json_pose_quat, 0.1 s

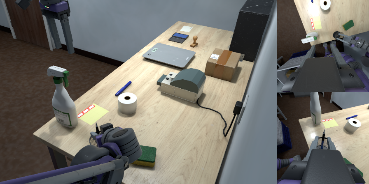R 358 -41 116, 42 72 -56, 86 -50 0, 30. L 406 104 378, 4 -5 -100, -16 -99 4, 54. Camera -60 -419 692, 71 39 -59, 49 -87 2
{"right": {"position": [0.358, -0.041, 0.116], "rotation": [0.234, -0.765, -0.441, -0.408], "gripper": 0.030}, "left": {"position": [0.406, 0.104, 0.378], "rotation": [0.023, 0.996, -0.079, 0.021], "gripper": 0.054}}

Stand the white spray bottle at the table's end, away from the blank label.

{"right": {"position": [0.357, -0.043, 0.119]}, "left": {"position": [0.408, 0.115, 0.369], "rotation": [0.041, 0.986, -0.155, 0.041]}}
